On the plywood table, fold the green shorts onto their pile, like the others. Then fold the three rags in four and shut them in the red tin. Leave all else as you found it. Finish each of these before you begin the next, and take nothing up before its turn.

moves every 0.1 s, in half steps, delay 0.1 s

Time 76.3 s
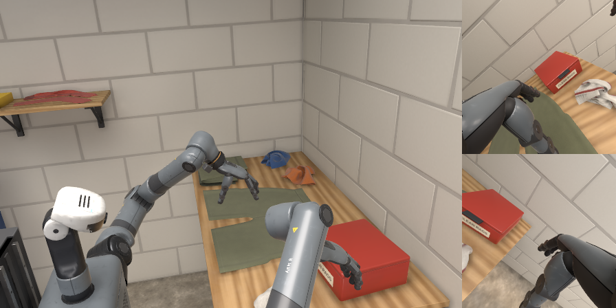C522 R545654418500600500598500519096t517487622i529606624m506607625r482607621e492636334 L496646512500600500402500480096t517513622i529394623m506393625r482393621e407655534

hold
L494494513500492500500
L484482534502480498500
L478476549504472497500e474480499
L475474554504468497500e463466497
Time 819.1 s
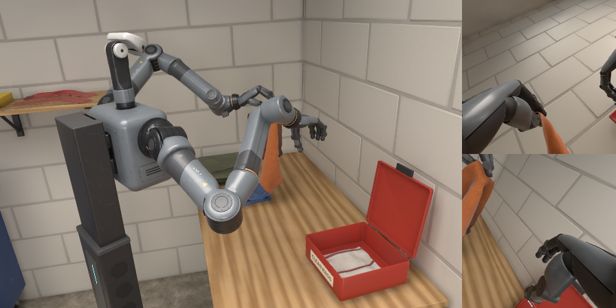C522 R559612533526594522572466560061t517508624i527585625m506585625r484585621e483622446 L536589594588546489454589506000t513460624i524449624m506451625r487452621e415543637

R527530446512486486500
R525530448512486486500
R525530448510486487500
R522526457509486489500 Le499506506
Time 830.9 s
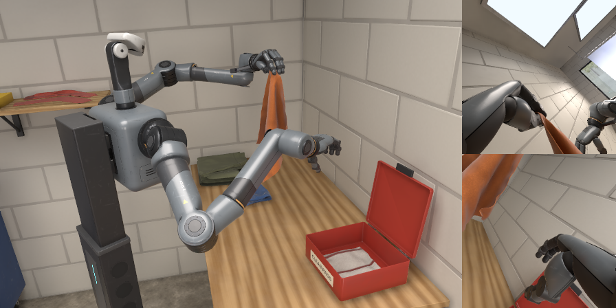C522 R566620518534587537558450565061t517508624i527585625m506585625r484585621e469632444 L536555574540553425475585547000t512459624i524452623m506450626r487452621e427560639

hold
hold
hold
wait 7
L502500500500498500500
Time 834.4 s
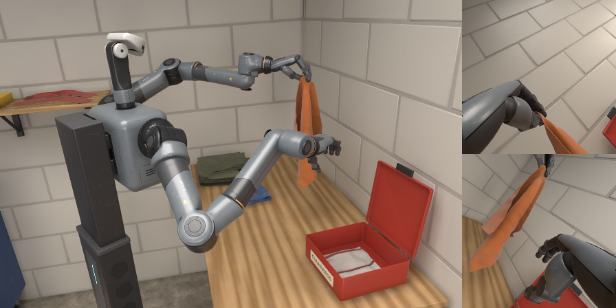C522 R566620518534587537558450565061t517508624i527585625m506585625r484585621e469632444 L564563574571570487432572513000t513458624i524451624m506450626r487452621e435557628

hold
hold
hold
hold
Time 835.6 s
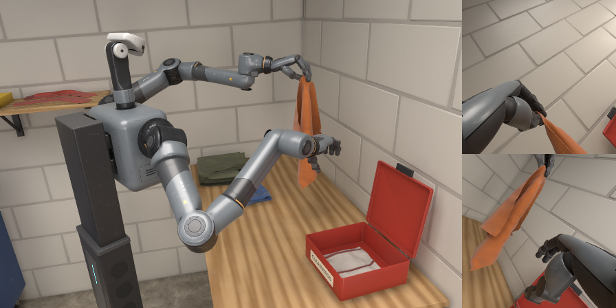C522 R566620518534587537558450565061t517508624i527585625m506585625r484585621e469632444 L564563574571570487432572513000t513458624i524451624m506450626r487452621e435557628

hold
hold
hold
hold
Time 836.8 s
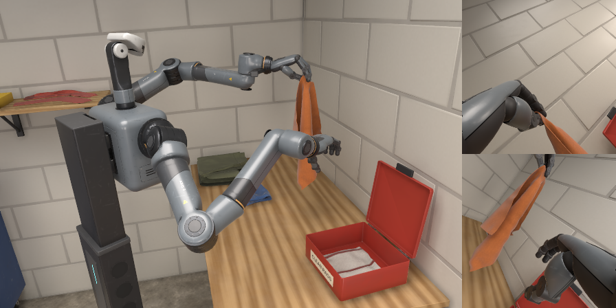C522 R566620518534587537558450565061t517508624i527585625m506585625r484585621e469632444 L564563574571570487432572513000t513458624i524451624m506450626r487452621e435557628

hold
hold
hold
hold
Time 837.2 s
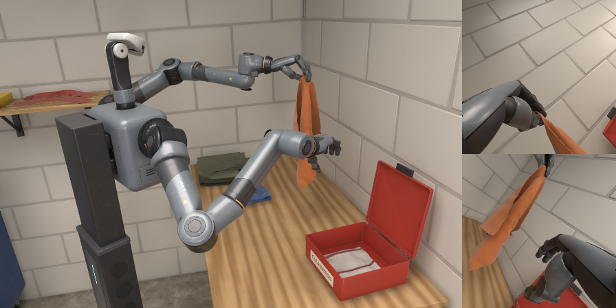C522 R566620518534587537558450565061t517508624i527585625m506585625r484585621e469632444 L564563574571570487432572513000t513458624i524451624m506450626r487452621e435557628

hold
hold
hold
hold
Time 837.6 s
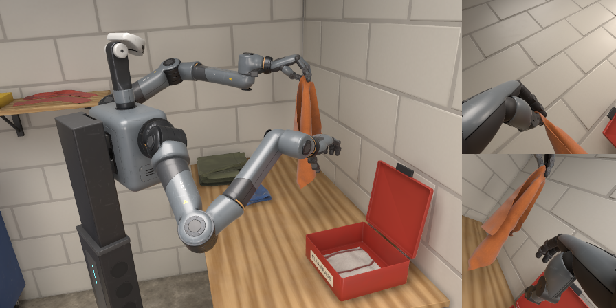C522 R566620518534587537558450565061t517508624i527585625m506585625r484585621e469632444 L564563574571570486432572513000t513458624i524451624m506450626r487452621e435557628

hold
hold
hold
hold
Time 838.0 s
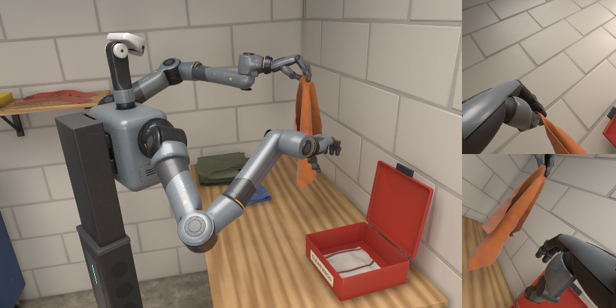C522 R566620518534587537558450565061t517508624i527585625m506585625r484585621e469632444 L564563574571570487432572513000t513458624i524451624m506450626r487452621e435557628

hold
hold
hold
hold
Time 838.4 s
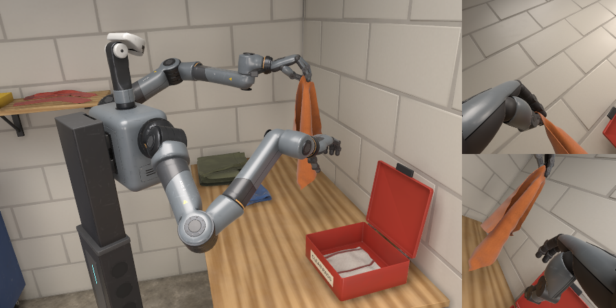C522 R566620518534587537558450565061t517508624i527585625m506585625r484585621e469632444 L564563574571570487432572513000t513458624i524451624m506450626r487452621e435557628

hold
hold
hold
hold
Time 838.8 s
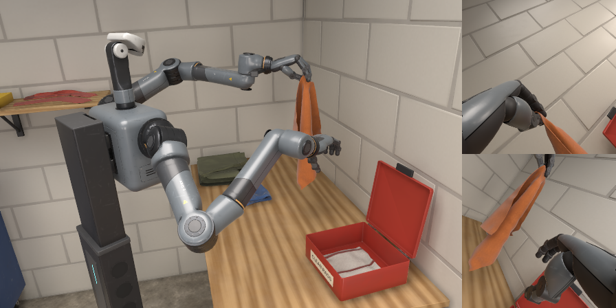C522 R566620518534587537558450565061t517508624i527585625m506585625r484585621e469632444 L564563574571570487432572513000t513458624i524451624m506450626r487452621e435557628

hold
hold
hold
R495500509511506509500t500503500i500497500m500497500r500497500
R490502517522510517500t500509500i499492500m500492500r501492500
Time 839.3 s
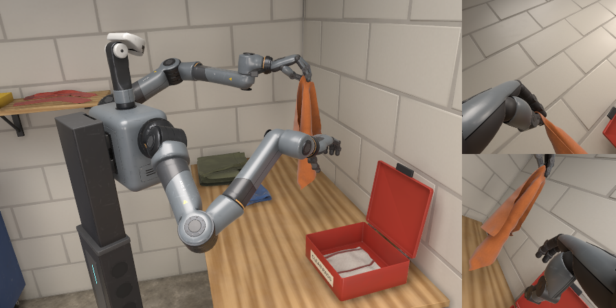C522 R566620519533587537558450564061t517508624i527585625m506585625r484585621e469633445 L564563574571570487432572513000t513458624i524451624m506450626r487452621e435557628

R487502522527512521500t500512500i499488500m500488500r501488500
R487502522527512521500t500512500i499489500m500489500r501489500
R487504522527514521500t500508499i500495499m500498499r500495500
R487504522525514521500t500499500i500498500m500498500
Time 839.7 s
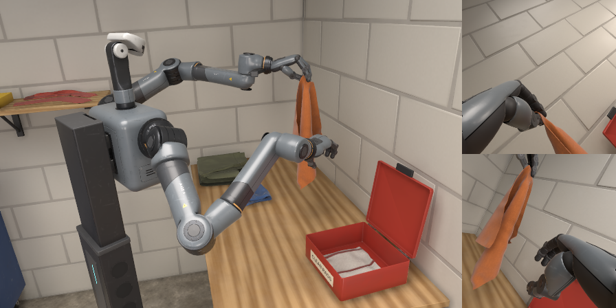C522 R563620524525582552571449548036t517520624i526573625m506573625r485573621e466638449 L564563574571570487432572513000t513458624i524451624m506450626r487452621e435557628

R487504524525512521500t500501500i500499500m500498500r500499500
R487504522527512521500t501511498i499493499m500495499
R485504522527512519500t500501500i500499500m500498500
R487502522525514519500t500507499i500496500m500497500
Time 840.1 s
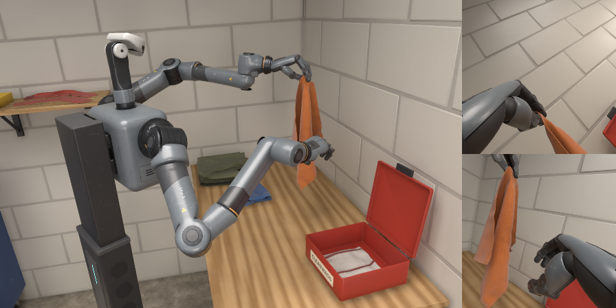C522 R560621529518574565583453530027t517526623i526569624m506571624r485572621e463644454 L564563574571570487432572513000t513458624i524451624m506450626r487452621e435557628

R487504522525514521500t499495501i500503501m500501501
R487504524527512521500
R485506524527512521500
R485504522527514521500
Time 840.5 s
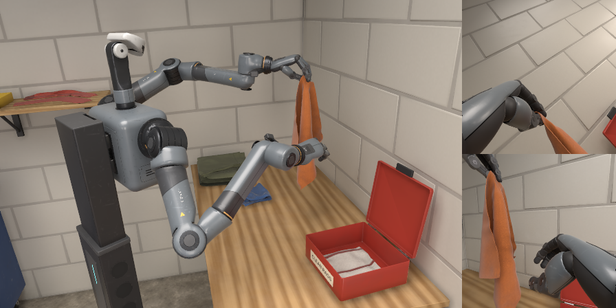C522 R558621534515562577591462513031t517523623i526570625m506571625r485571621e459650461 L564563574571570487432572513000t513458624i524451624m506450626r487452621e435557628

R485504522525514521500
R485506524525512519500
R487506524527512519500
R487506522527512521500
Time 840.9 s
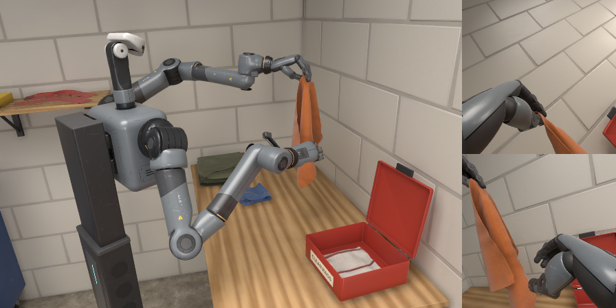C522 R554622540515548586597475497032t516522623i526571625m506571625r485571621e453657470 L564563574571570487432572513000t513458624i524451624m506450626r487452621e435557628

R485504522525512521500
R485504524525514521500e469514538
R485506524525514521500e471508524
R485506522525512519500e472506518
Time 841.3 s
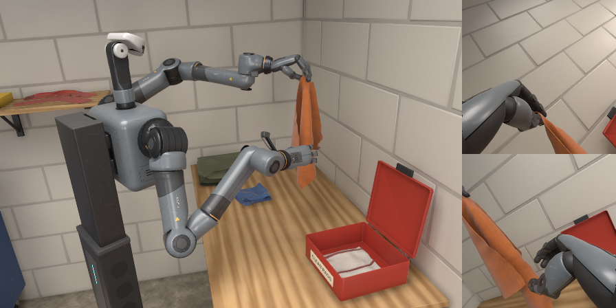C522 R552622545518533593598492484032t516522623i526571625m506571625r485571621e447660479 L564563574571570487432572513000t513458624i524451624m506450626r487452621e435557628

R490502513515506510500e483504512
R497500504504502503500e494500503
hold
hold
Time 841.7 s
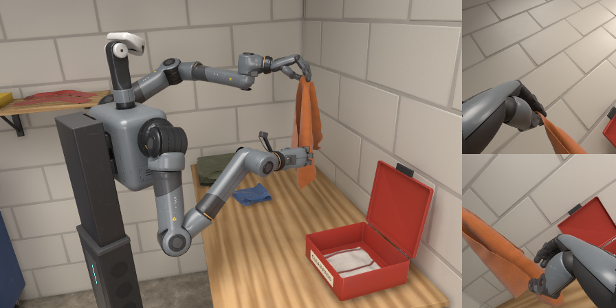C522 R550623548520525595598500479032t516522623i526571625m506571625r485571621e445660480 L564563574571570487432572513000t513458624i524451624m506450626r487452621e435557628

hold
hold
hold
R500500502
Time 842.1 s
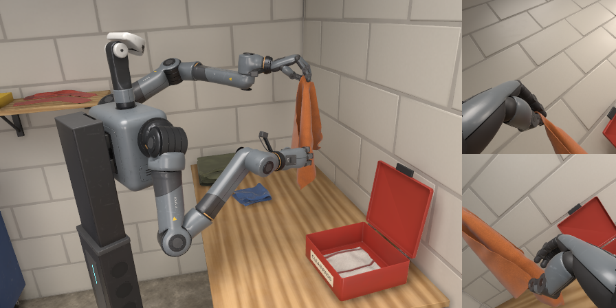C522 R550623548520526595598500479032t516522623i526571625m506571625r485571621e445660480 L564563574571570486432572513000t513458624i524451624m506450626r487452621e435557628

hold
hold
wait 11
R500502512e502500502
R501506522e506500501
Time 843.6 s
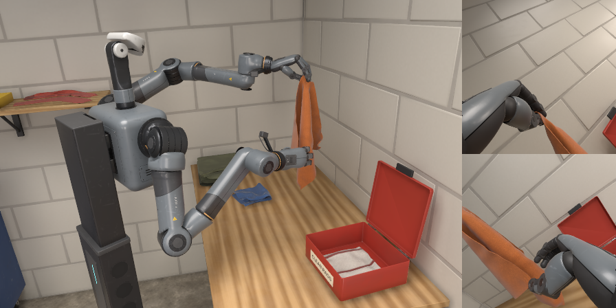C522 R550623549520526595598500479032t516522623i526571625m506571625r485571621e445660480 L564563574571570487432572513000t513458624i524451624m506450626r487452621e435557628

R501508526e508502501
R502508528e508502501
R500506528e510500501
R499504526e510500501
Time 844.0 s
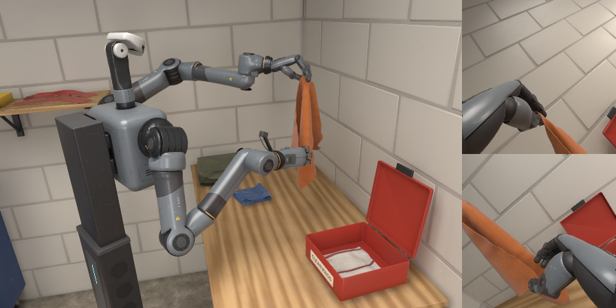C522 R551624555520526595598500479032t516522623i526571625m506571625r485571621e447660481 L564563574571570487432572513000t513458624i524451624m506450626r487452621e435557628

R501506524e510500503
R501508526e508500503
R501506526e510500503
R499506526e510502503
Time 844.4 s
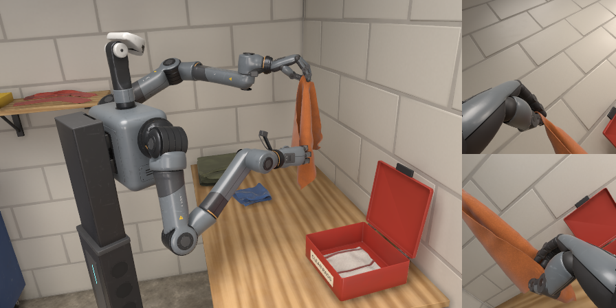C522 R551626560520526595598500479032t516522623i526571625m506571625r485571621e450660481 L564563574571570487432572513000t513458624i524451624m506450626r487452621e435557628

R500504516
hold
hold
hold
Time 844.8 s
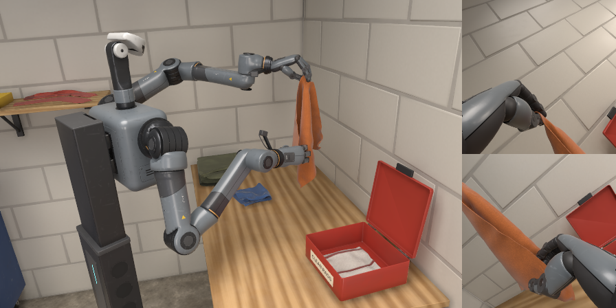C522 R551626562520526595598500479032t516522623i526571625m506571625r485571621e451661482 L564563574571570486432572513000t513458624i524451624m506450626r487452621e435557628

hold
hold
hold
hold
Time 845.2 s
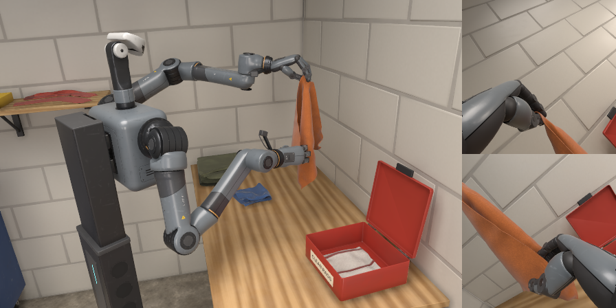C522 R551627562520526595598500479032t516522623i526571625m506571625r485571621e451661482 L564563574571570486432572513000t513458624i524451624m506450626r487452621e435557628

hold
hold
hold
hold
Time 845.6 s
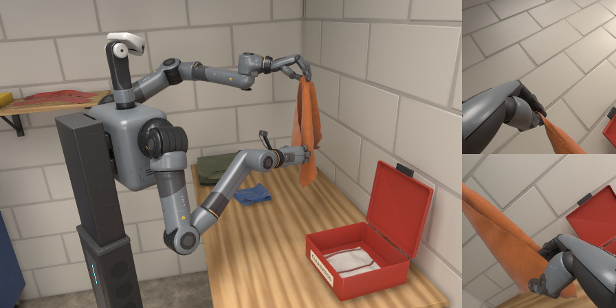C522 R551627562520526595598500479032t516522623i526571625m506571625r485571621e451661481 L564563574571570487432572513000t513458624i524451624m506450626r487452621e435557628

hold
hold
hold
hold
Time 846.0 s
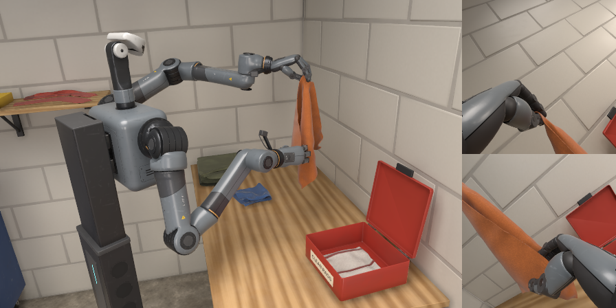C522 R551627562520526595598500479032t516522623i526571625m506571625r485571621e451661482 L564563574571570487432572513000t513458624i524451624m506450626r487452621e435557628

hold
hold
hold
hold
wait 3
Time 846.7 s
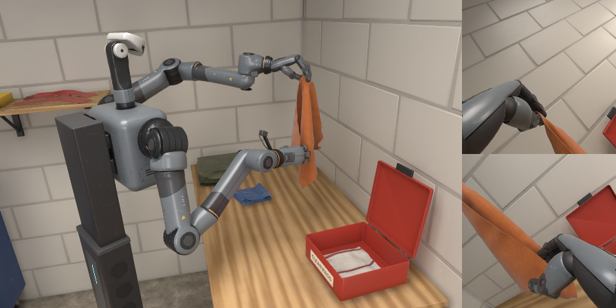C522 R551627562520526595598500479032t516522623i526571625m506571625r485571621e451661482 L564563574571570486432572513000t513458624i524451624m506450626r487452621e435557628

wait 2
Rt500505500i499494500m500495500r500495500
hold
Rt500505500i499494500m500494500r500495500
Rt500504500i499494500m500494500r500495500
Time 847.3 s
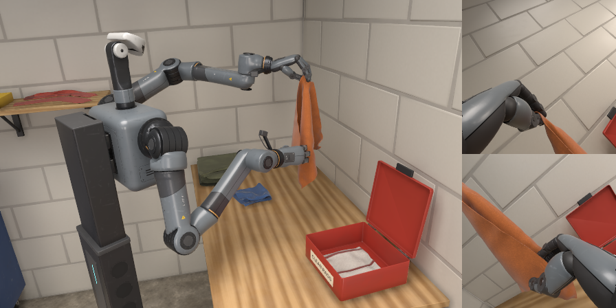C522 R551627562520526595598500479024t516526623i525566625m506567625r486567621e451661482 L564563574571570486432572513000t513458624i524451624m506450626r487452621e435557628

Rt500503500i499494500m500494500r500495500
Rt500503500i499494500m500494500r500495500
Rt500504500i499493499m500494499r500495500
Rt500504500i499494500m500494500r500495500
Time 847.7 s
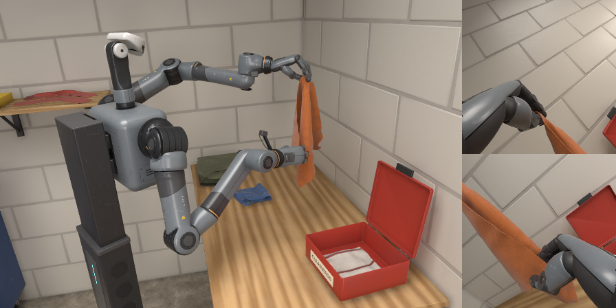C522 R551627562520526595598500479013t517530623i525559625m506560625r486562621e451661482 L564563574571570486432572513000t513458624i524451624m506450626r487452621e435557628

Rt500504500i499494500m500495500r500495500
Rt500504500i499495500m500495500r500495500
Rt500505500i499493499m500494500r500495500
Rt500505500m500495500r500494500
